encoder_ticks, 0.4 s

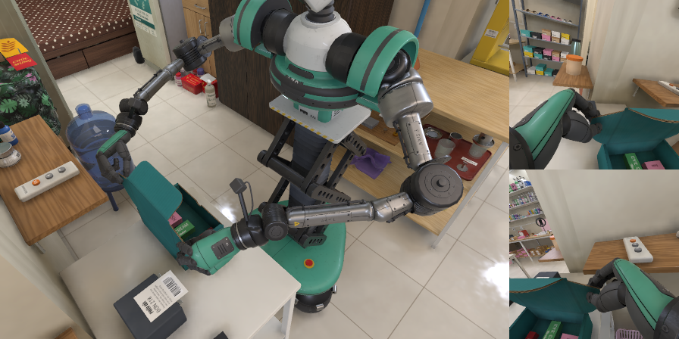R joints 38 57 -42 97 73 -25 45, 596 -188 171, 23 74 -63, 97 -17 15, 0, tips 15 37 124, 24 52 125, 7 52 125, -10 40 65, -21 39 59. L joints 53 53 -63 98 47 -21 77, 601 108 168, 22 -75 -62, -97 -16 -16, 0, tips 15 -36 124, 24 -50 126, 6 -51 125, -10 -40 64, -22 -40 57. Torso joints 295. Base. Camera 755 507 811, -48 -51 -71, -71 70 -2
2478,2691,1572,3150,2883,1764,2555,0,15,37,124,24,52,125,7,52,125,-10,40,65,-21,39,59,2650,2648,1333,3164,2588,1811,2919,0,15,-36,124,24,-50,126,6,-51,125,-10,-40,64,-22,-40,57,295,0,0,2048

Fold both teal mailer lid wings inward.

2441,2692,1603,3203,2701,1729,2756,0,16,49,120,22,47,123,5,46,122,-9,40,61,-20,39,55,2586,2631,1407,3211,2457,1718,3034,0,16,-50,120,22,-42,123,6,-47,123,-10,-40,60,-21,-40,55,295,0,0,2048
